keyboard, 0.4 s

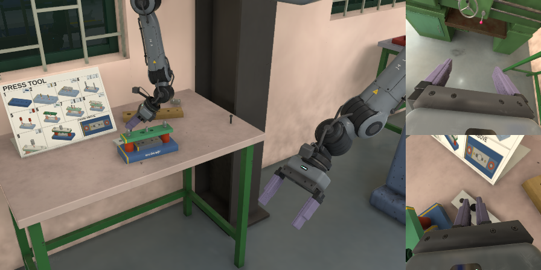R -297 792 1524, -71 70 0, 0 0 100, 17. L 182 594 733, -59 67 -44, -60 0 80, 94. Base. Camera 854, 1 48 88, 100 -1 0

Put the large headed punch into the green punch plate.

R> d4 r45 s8 q2 x9
